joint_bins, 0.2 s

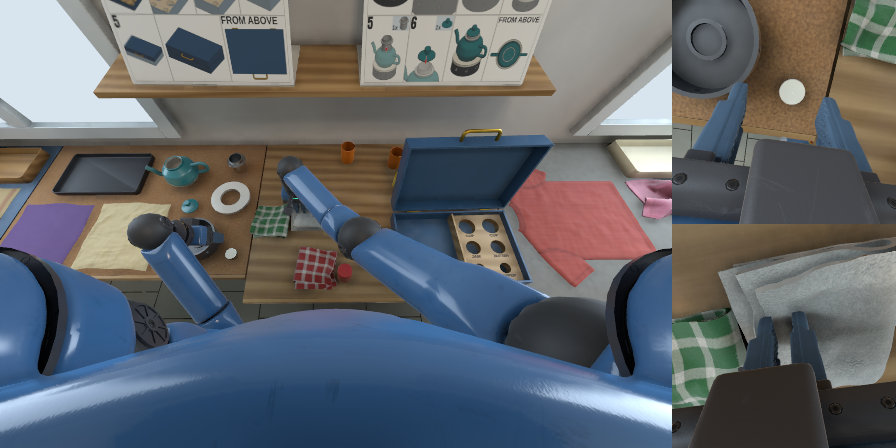R joints -36 43 40 0 -84 36, 552 131 26, 0 -1 -100, 0 -100 1, 15. L joints 36 -6 132 12 -109 -30, 381 380 140, 34 0 -94, 0 -100 0, 61. Torso joints 695. Base. Head 0 63. Camera 93 0 801, 45 0 -89, 0 -100 0

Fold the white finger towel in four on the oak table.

128 124 141 128 119 128 41 128 128 128 128 128 128 165 128 128 128 128 128 128
